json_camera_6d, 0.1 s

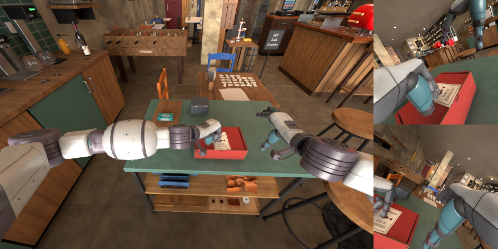R 315 25 581, -4 26 97, 8 -96 26, 119, tips 21 -14 152, 30 130 154, 6 130 155. L 155 66 692, 45 47 76, -59 79 -15, 0, tips 30 -54 100, 27 -55 152, 8 -54 93. Head 15 42. Camera 1405, 0 -74 -68
{"right": {"position": [0.315, 0.025, 0.581], "rotation": [-0.996, -0.085, -0.014, 0.078, -0.962, 0.261], "gripper": 0.119, "thumb": [0.021, -0.014, 0.152], "index": [0.030, 0.130, 0.154], "middle": [0.006, 0.130, 0.155]}, "left": {"position": [0.155, 0.066, 0.692], "rotation": [0.675, 0.378, -0.633, -0.588, 0.795, -0.152], "gripper": 0.000, "thumb": [0.030, -0.054, 0.100], "index": [0.027, -0.055, 0.152], "middle": [0.008, -0.054, 0.093]}, "head": [0.253, 0.742]}

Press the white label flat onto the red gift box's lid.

{"right": {"position": [0.315, 0.026, 0.582], "rotation": [-0.996, -0.085, -0.014, 0.079, -0.962, 0.262], "gripper": 0.119, "thumb": [0.021, -0.013, 0.152], "index": [0.030, 0.130, 0.154], "middle": [0.006, 0.130, 0.155]}, "left": {"position": [0.155, 0.083, 0.682], "rotation": [0.676, 0.376, -0.634, -0.591, 0.791, -0.160], "gripper": 0.000, "thumb": [0.030, -0.055, 0.100], "index": [0.027, -0.048, 0.148], "middle": [0.008, -0.054, 0.093]}, "head": [0.253, 0.742]}
